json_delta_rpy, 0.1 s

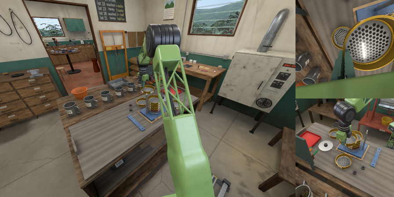R 938 61 211, 0 0 -100, -86 -51 0, 4. Base. Head -10 33. Camera 28 179 681, 83 -15 -54, -18 -98 0

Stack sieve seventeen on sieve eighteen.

{"arm": {"position": {"x": 14.9, "y": 9.8, "z": -15.7}, "grip": 0.00}}
